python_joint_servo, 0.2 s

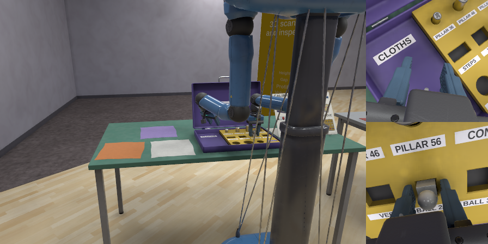R joints -24 7 82 0 -89 25, 445 -51 44, 0 0 -100, -2 -100 0, 38. L joints 19 -10 107 36 -79 -66, 459 207 131, 45 -46 -76, -72 -70 0, 43. Torso joints 801. Base. Camera -1026 626 594, 95 -14 -29, -15 -99 -1
right.servo_j([-0.424, 0.129, 1.423, -0.002, -1.553, 0.441])
right.gripper.move(0.038)
left.servo_j([0.329, -0.172, 1.862, 0.636, -1.387, -1.152])
left.gripper.move(0.043)
torso.move(0.801)
base.move(0.000, 0.000, 0.000)

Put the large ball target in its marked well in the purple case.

right.servo_j([-0.424, 0.126, 1.448, -0.002, -1.573, 0.440])
